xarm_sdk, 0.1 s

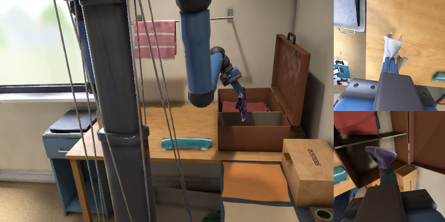R 462 -321 1035, 10 -50 -86, 19 -84 51, 3. L 426 478 933, 1 -5 -100, 21 -98 5, 3. Base. Camera -895 -507 1516, 85 37 -38, 37 -93 -8
right.set_servo_cartesian([461.9, -321.3, 1035.4, 149.4, 0.2, 12.3])
right.set_gripper_position(28)
left.set_servo_cartesian([426.1, 478.5, 933.4, 177.2, -0.1, 12.4])
left.set_gripper_position(25)
base.move(0.0, 0.0, 0.0)

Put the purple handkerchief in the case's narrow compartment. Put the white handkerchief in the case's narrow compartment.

right.set_servo_cartesian([460.6, -317.0, 1016.4, 152.3, 0.3, 11.8])
right.set_gripper_position(39)
left.set_servo_cartesian([426.2, 478.5, 933.5, 177.2, -0.1, 12.4])
left.set_gripper_position(2)
base.move(0.1, 0.0, 0.0)
